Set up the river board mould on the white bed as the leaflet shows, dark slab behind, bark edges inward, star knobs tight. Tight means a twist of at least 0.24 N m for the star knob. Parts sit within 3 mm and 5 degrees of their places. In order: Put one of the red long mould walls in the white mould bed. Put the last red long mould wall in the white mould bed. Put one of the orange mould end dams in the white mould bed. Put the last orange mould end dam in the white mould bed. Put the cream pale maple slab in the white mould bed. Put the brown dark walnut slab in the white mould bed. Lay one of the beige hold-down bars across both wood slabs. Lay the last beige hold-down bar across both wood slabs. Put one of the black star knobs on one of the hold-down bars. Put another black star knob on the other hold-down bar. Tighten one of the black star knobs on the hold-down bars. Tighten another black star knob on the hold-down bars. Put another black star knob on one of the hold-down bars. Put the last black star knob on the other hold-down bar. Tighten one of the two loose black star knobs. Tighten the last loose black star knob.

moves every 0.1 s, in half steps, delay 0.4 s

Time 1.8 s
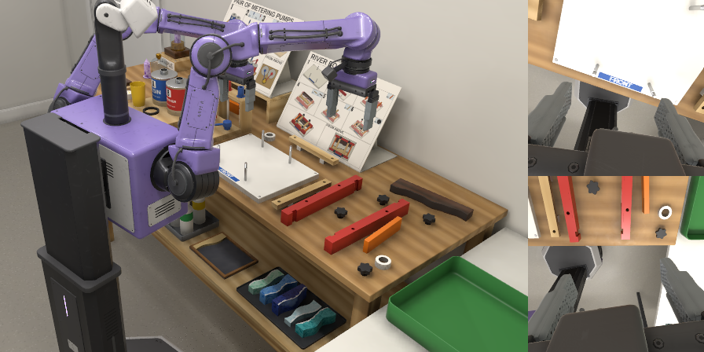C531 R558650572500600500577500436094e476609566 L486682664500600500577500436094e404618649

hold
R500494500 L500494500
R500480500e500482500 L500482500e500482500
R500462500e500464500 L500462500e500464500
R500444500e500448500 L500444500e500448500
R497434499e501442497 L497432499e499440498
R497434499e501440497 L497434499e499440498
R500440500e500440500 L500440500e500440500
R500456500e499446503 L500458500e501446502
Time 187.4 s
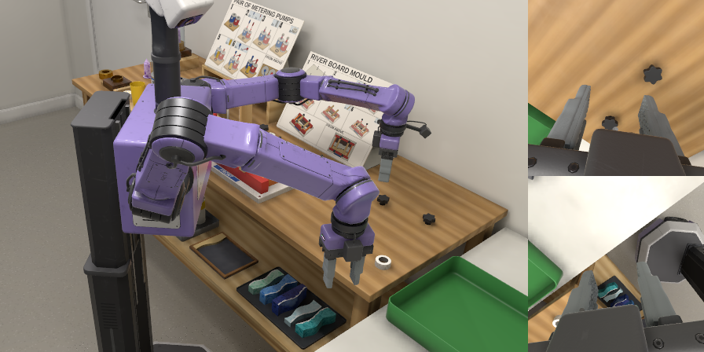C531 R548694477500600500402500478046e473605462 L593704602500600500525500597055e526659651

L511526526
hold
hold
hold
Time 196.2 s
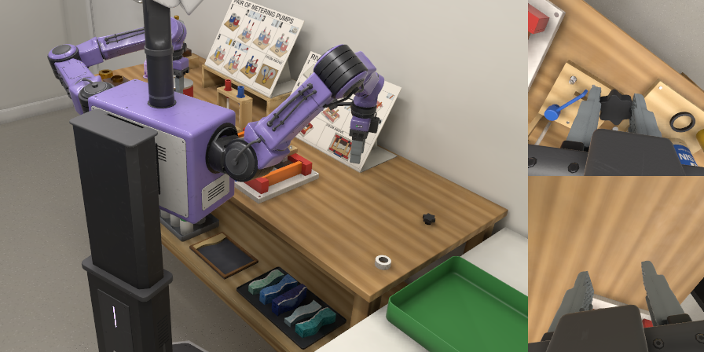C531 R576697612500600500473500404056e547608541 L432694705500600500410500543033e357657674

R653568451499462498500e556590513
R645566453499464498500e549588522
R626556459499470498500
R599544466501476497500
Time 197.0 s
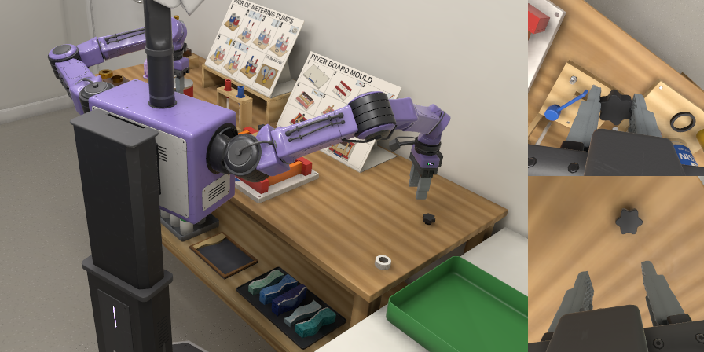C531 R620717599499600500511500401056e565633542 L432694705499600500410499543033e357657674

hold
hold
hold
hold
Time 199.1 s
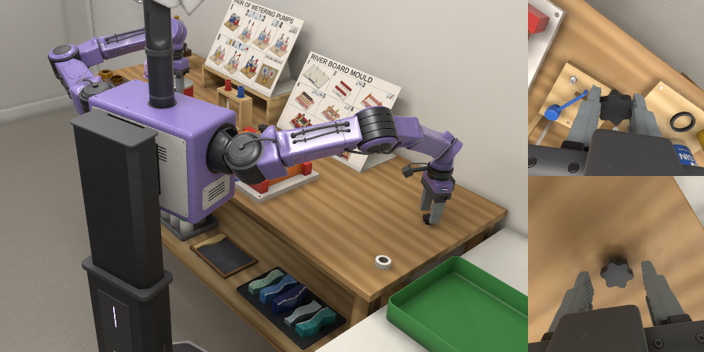C531 R628733594500600500515500401056e569642546 L432694705499600500410499543033e357657674

hold
R500500500500500500460
R500500500500500500460
R500500500500500500462
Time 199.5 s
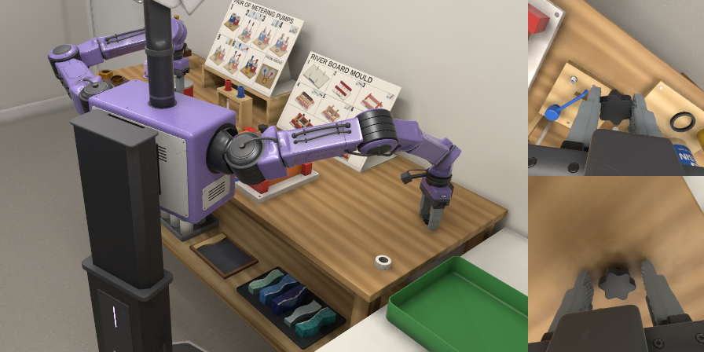C531 R628737594500600500516500401056e569644547 L432694705499600500410499543033e357657674

hold
R496496502500498500500 L501500497500496500500
R486480508500486500500e499492487 L510504489500478500500
R470464517500470500500e495480478 L523510477500454500500
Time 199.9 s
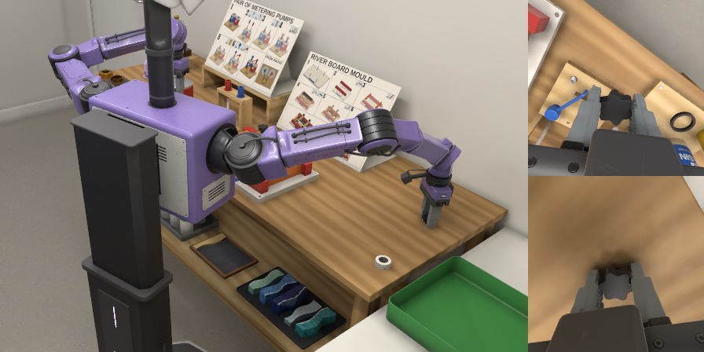C531 R628737594500600500516500401034e569644547 L432694705499600500410499543033e357657674

R441454530500442500500e490468467 L539518459500422500500
R413450542500416500500e489466464 L551524446500394500500
R387454551500392500500e487466460 L559528435500374500500
R372458557500376500500e489474464 L565528433500364500500
R362464559498366501500e491482469 L566528430500358500500
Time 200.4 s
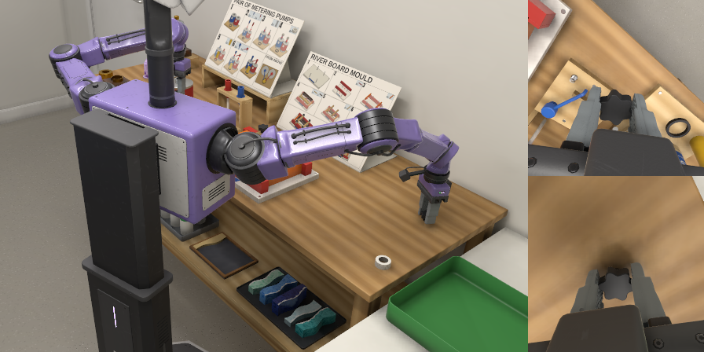C531 R626734596500600500524500403034e569643546 L434695703499600500405499531033e357657674

R358470559498362501500e495490478 L568530429499356498500
R358472559498360501500e497494488 L566530430501356497500
R358474559500360500500 L566530430501356497500
R360476558501360502500 L567530432500354500500
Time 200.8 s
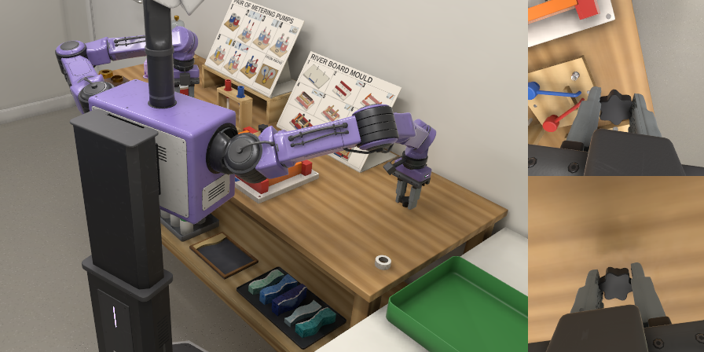C531 R609727603501600500571500430034e567638540 L443699694499600500405499468033e361655676

R362478559501362502500 L566530430500354500500e568466516
R366480562501362502500 L567530432500354500500e574464514
R369482565501362502500 L566530430500356500500e576464511
R373482568500360500500 L565528433499360498500e579460505
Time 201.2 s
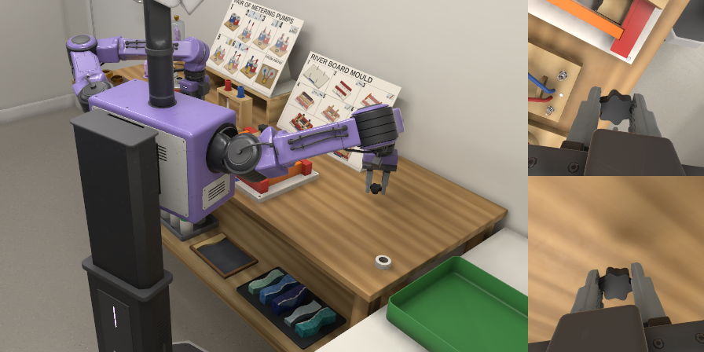C531 R588723612501600500600499495034e567636538 L453704683500600500453500412033e369651679

R377482573500360500500 L562526436501368497500e579458501
R383482577501360502500 L552522445499388498500e571464498
R388484583501362502500 L542518456500412500500e558470497
R393484590501362502500 L528512473499444498500
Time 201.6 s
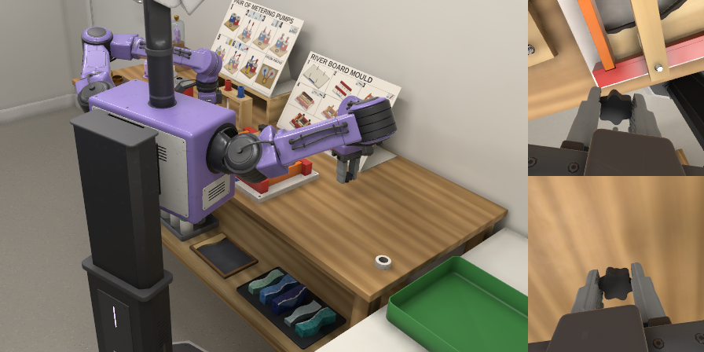C531 R568720622500600500577500563034e566635543 L464708673499600500527500404033e380645682

R398484596501362502500e482516604
R406484606501360502500e477522608 L505502496
R416484613501362502500e471532610 L499500498500496500500
R431486617501370502500e465536611
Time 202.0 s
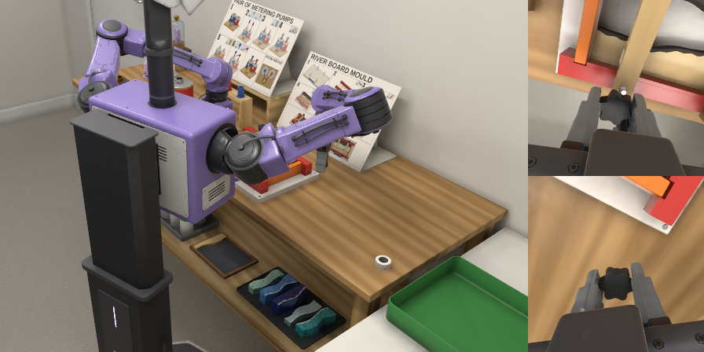C531 R550717634501600500515500599034e565634554 L472712664499600500575500434033e391639682

R447488614501382502500e460538604
R465490600501406502500e463536586
R478492579501430502500
R487494551503456501500
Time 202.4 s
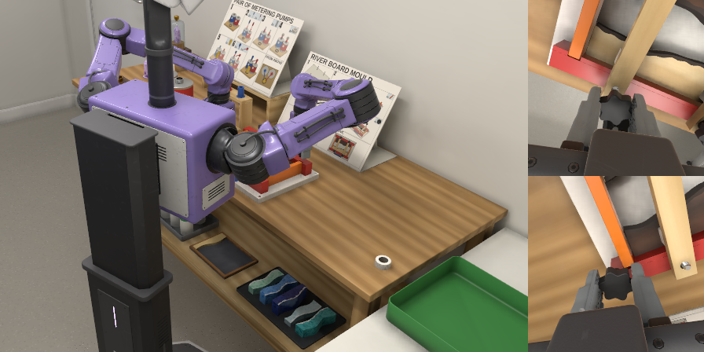C531 R536714649500600499445501584034e562636570 L473712663500600500581500441033e393638682

hold
hold
hold
hold
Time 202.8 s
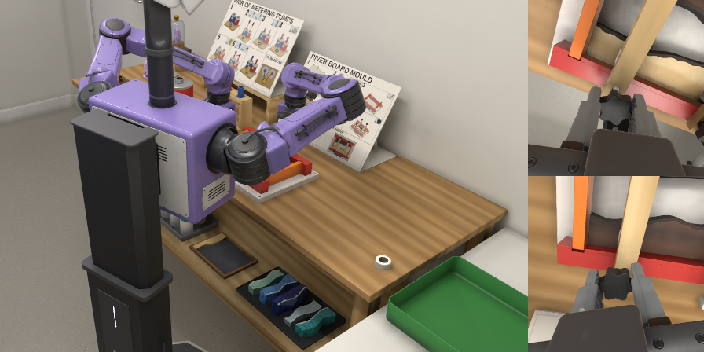C531 R531713664500600499412500547034e556641585 L473712663500600500581500441033e393638682

hold
hold
hold
hold
hold
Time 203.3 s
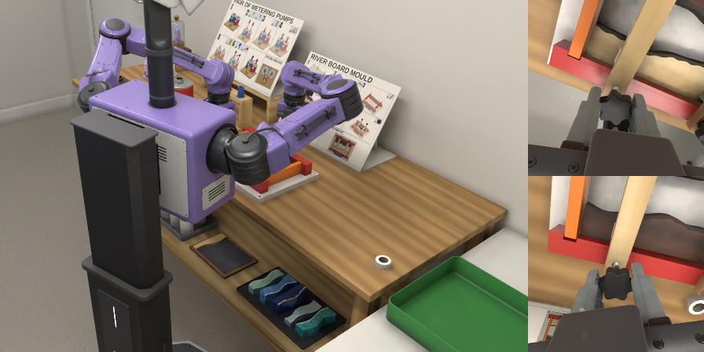C531 R530713666500600500409500541034e555642587 L473712663500600500581500441033e393638682

L498500501
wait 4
R499508498 L501508497
R499516498 L501514497
R499520498 L501518497
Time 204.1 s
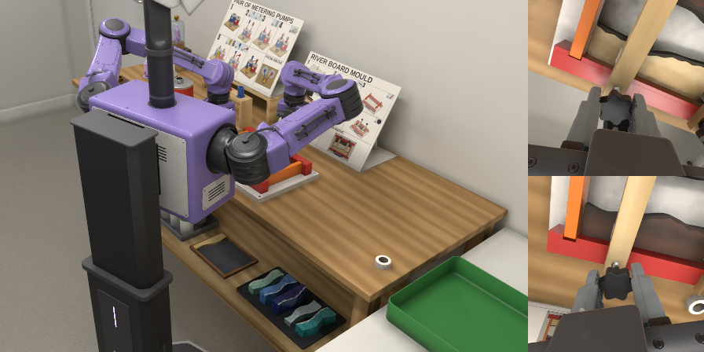C531 R530713666500600500409500541034e555642587 L472712663500600500581500441033e393638682

R500518500 L502518499
R500516500 L502516499
R500512500 L500514500
R500510500 L500510500
R500508500 L499508498
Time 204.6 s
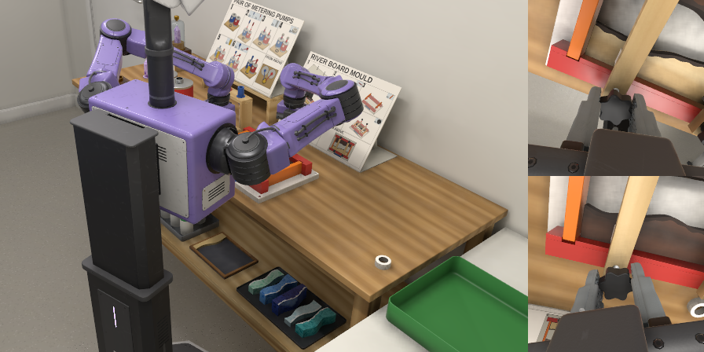C531 R530715666500600500409500541034e555643587 L473714663500600500581500441033e394638682

hold
hold
hold
R500504500500550500500 L499504498500548500500e496520506
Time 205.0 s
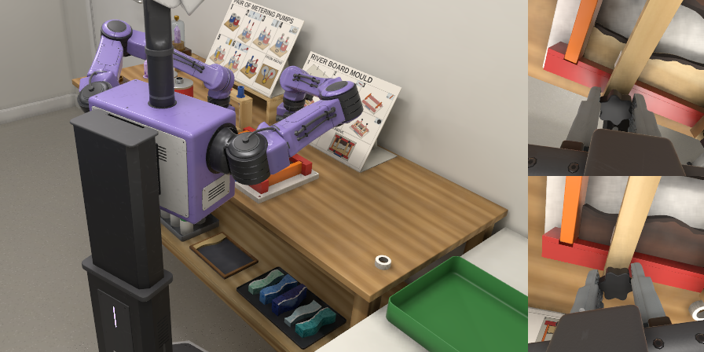C531 R530716666500600500409500541034e555644588 L473716663500600500581500441033e394639682

R500504500500600500500 L499504498500598500500
R500504500500642500500e481462506 L499504498500642500500e493548514
R500504500500660500500 L499504498500660500500
R500504500500666500500 L499504498500668500500e492550512
R499504498500670500500 L499504498500670500500e496554511
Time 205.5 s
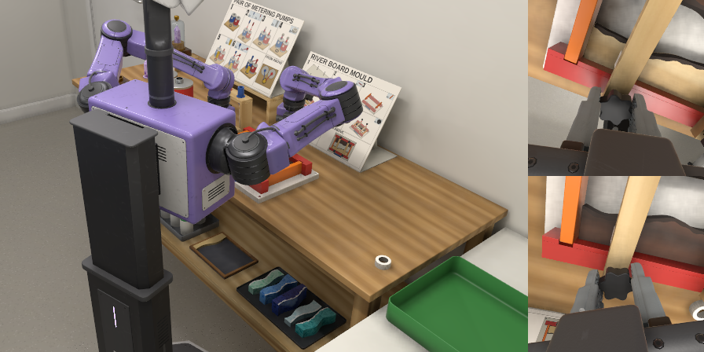C531 R530716666500600500410500544034e555644588 L473716663500600500579500438033e394640682

R499504498500670500500 L499504498500670500500
R499504498500670500500e463454510 L499504498500670500500e497552508
R499504498500670500500 L499504498500670500500
R499504498500670500500 L499504498500672500500e500550504
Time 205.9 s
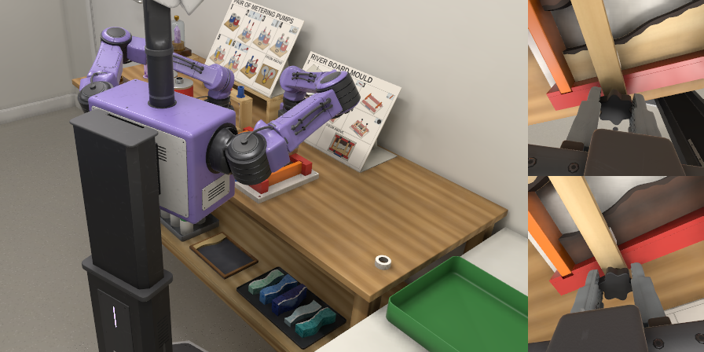C531 R530717666500600500466500594034e552637589 L473716663500600500514500401033e393646684

R499504498500672500500 L500504500500672500500
R499504498500672500500 L500504500500672500500e497550503
R499504498500672500500e444460516 L500504500500670500500
R499504498500670500500 L500504500500670500500
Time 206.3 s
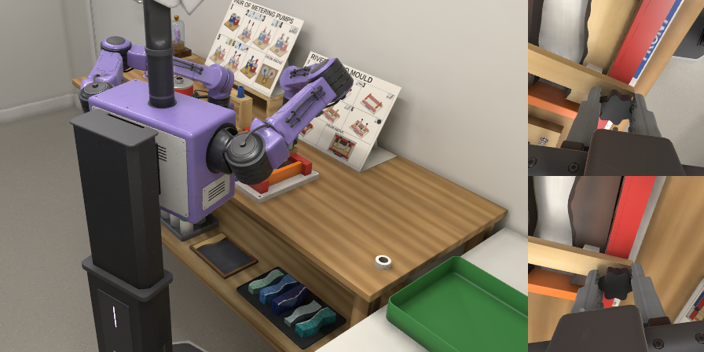C531 R530717666500600500551500586034e546630590 L473716663500600500432500426033e392653685

R499504498500670500500 L500504500500670500500e502550499
R499504498500670500500 L500504500500672500500
R499504498500670500500 L500504500500672500500e501550497
R499502498500672500500 L500502500500672500500e507552495
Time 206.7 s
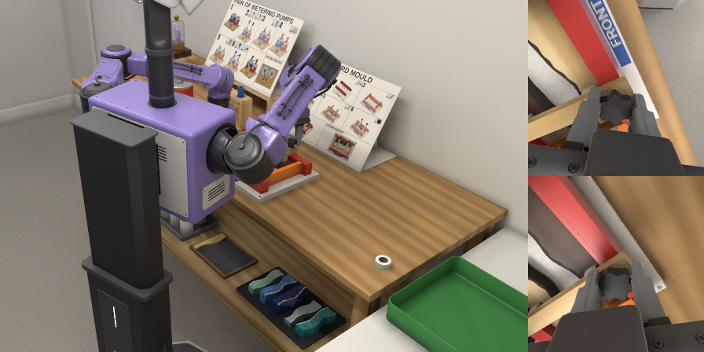C531 R530717666500600500599500514034e538623592 L473716663500600500400500506033e392660686

R499500498500672500500 L500500500500670500500
R499496498500672500500 L500496500500670500500e504548494
R499494498500670500500 L502494499500670500500
R500492500500662500500e452492510 L501492497500662500500e508546492
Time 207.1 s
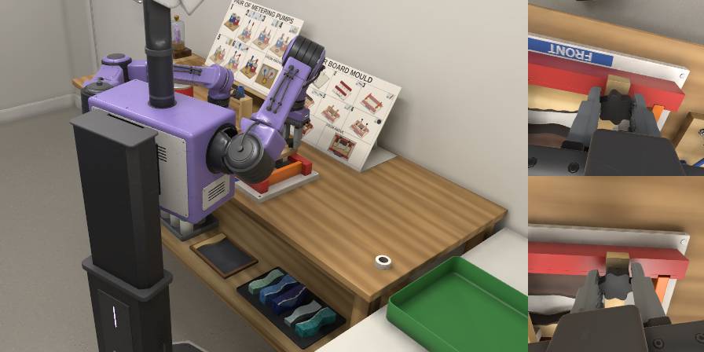C531 R530717666500600500574500432034e528618594 L473716663500600500442500582033e392667686

R500492500500620500500e474496505 L501492497500622500500
R500492500500572500500e491498499
Re497498499
hold
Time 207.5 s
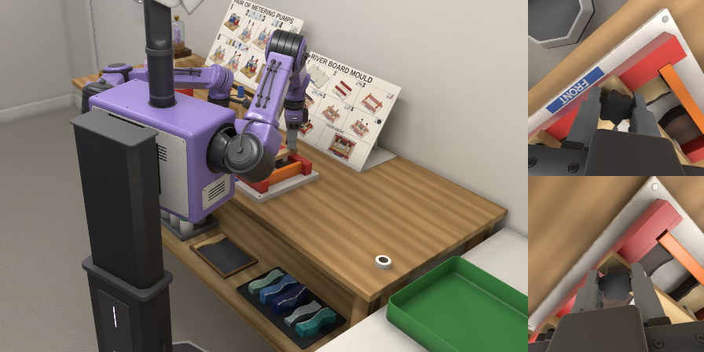C531 R530717666500600500493500400034e517615597 L473716663500600500527500596033e392674685

hold
hold
R500492500500500500510 L501492497500500500510
hold
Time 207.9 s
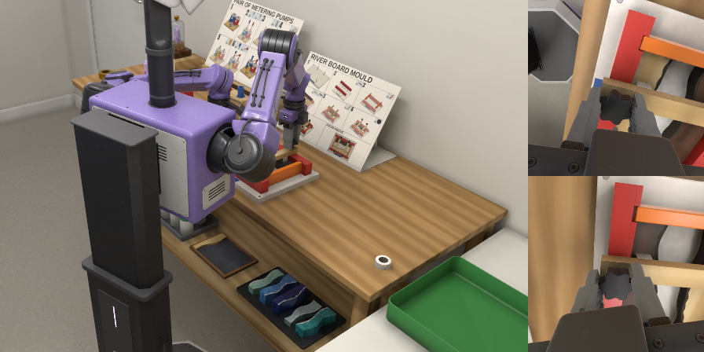C531 R530717666500600500445500417034e514615598 L473716663500600500571500570033e393679684

hold
hold
R499502498500492500500 L499502503500492500500
R499506498500454500500 L499506503500454500500
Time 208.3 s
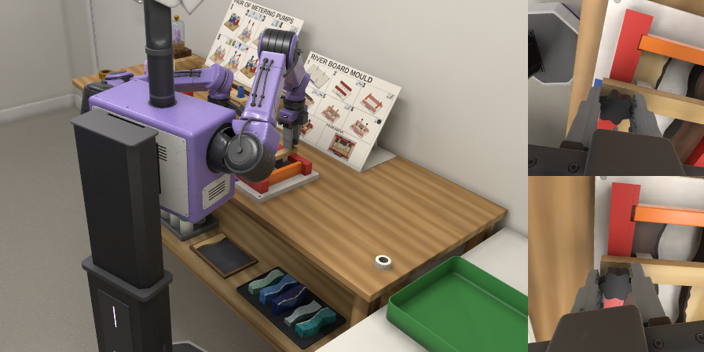C531 R530716666500600500443500418043e514615598 L473716663500600500572500569044e393679684

R499508498500408500500 L498510501500408500500e495476504
R499508498500370500500 L499508498500370500500e492470506
R500506500500350500500 L500506500500352500500e496460506
R500502500500344500500 L502502499500344500500
